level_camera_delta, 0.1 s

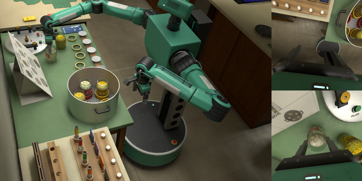R -452 1276 1596, 0 100 0, -20 0 98, 66. L 144 1046 980, 0 100 0, -37 0 93, 110. Base. Camera 1392, 9 71 70, 99 -12 0

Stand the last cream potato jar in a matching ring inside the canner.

R500499499500501500490 L500500500 B500500500
